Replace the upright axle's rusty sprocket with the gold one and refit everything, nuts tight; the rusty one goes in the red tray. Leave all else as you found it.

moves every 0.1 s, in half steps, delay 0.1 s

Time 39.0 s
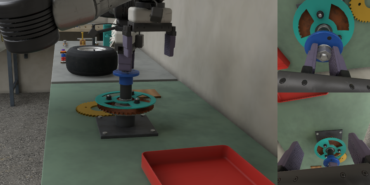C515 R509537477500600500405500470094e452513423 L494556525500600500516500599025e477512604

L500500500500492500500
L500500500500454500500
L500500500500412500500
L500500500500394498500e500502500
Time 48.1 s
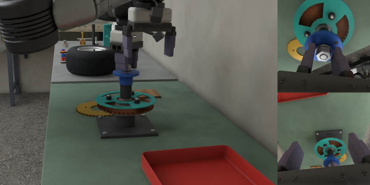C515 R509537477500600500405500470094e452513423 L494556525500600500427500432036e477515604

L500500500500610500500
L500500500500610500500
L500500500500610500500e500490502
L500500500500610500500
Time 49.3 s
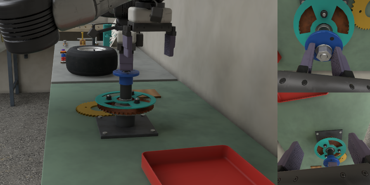C515 R509537477500600500405500470094e452513423 L494556525500600500512500599036e477512605

hold
hold
hold
hold
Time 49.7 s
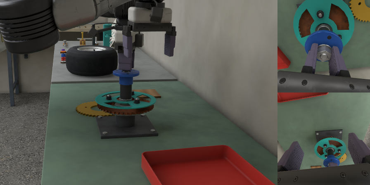C515 R509537477500600500405500470094e452513423 L494556525500600500516500599025e477512605

hold
L500500500500492500500
L500500500500452500500
L500500500500408500500e500500500
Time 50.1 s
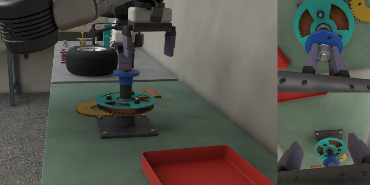C515 R509537477500600500405500470094e452513423 L494556525500600500509500600025e477512605

L500498500500390500500
L500498500500388500500
L500498500500386500500
L500498500500386500500e500498500
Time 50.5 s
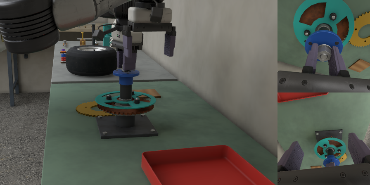C515 R509537477500600500405500470094e452513423 L494556525500600500433500574025e477514605

L500498500500388500500
L500498500500388500500
L500496500500386500500
L500496500500386500500
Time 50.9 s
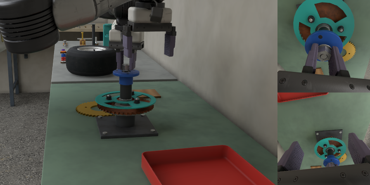C515 R509537477500600500405500470094e452513423 L494555525500600500400500498025e477514604

L500496500500386500500e500502498
L500496500500386500500
L500496500500388500500
L500496500500386498500
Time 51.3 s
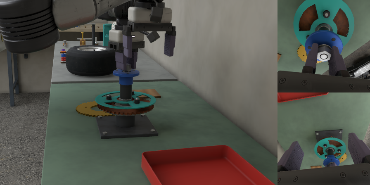C515 R509537477500600500405500470094e452513423 L494555525500600500437500422025e476516604

L500494500500386498500e500504498
L500494500500388500500
L500494500500388500500e500500500
L500494500500386500500
